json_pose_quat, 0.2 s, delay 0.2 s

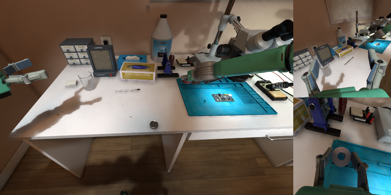R 750 -179 66, 73 13 -67, 17 -99 -1, 51. L 427 375 294, 84 -53 -7, -53 -85 6, 116. Base. Camera 124 10 489, 71 7 -70, 9 -100 0
{"right": {"position": [0.750, -0.179, 0.066], "rotation": [0.038, -0.910, -0.075, -0.407], "gripper": 0.051}, "left": {"position": [0.427, 0.375, 0.294], "rotation": [0.208, 0.709, -0.181, 0.649], "gripper": 0.116}, "base": [0.000, 0.000, 0.000]}

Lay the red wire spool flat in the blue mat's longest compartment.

{"right": {"position": [0.785, -0.243, 0.059], "rotation": [-0.021, -0.911, 0.055, -0.407], "gripper": 0.035}, "left": {"rotation": [0.208, 0.709, -0.182, 0.649]}}
